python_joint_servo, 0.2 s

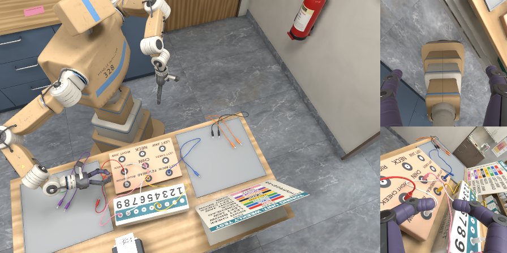R joints 110 133 -119 105 -38 45 91, 255 -499 148, 79 53 -32, 60 -52 60, 23, tips 0 -20 130, 0 20 131. L joints 118 -14 -103 78 -76 29 -87, 347 -18 187, 0 0 -100, 0 -100 0, 126, tips 0 75 146, 0 -74 147. Torso joints 531. Base. Camera 656 -784 1310, -10 47 -88, 96 26 3
right.servo_j([1.917, 2.328, -2.076, 1.825, -0.672, 0.784, 1.590])
right.gripper.move(0.023)
right.move_thumb(0.000, -0.020, 0.130)
right.move_index(0.000, 0.020, 0.131)
left.servo_j([2.052, -0.250, -1.796, 1.360, -1.326, 0.513, -1.520])
left.gripper.move(0.126)
left.move_thumb(0.000, 0.075, 0.146)
left.move_index(0.000, -0.074, 0.147)
torso.move(0.531)
base.move(0.000, 0.000, 0.000)

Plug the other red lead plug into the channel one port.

right.servo_j([1.738, 2.298, -1.998, 1.845, -0.649, 0.901, 1.234])
left.servo_j([2.052, -0.249, -1.795, 1.361, -1.326, 0.512, -1.520])
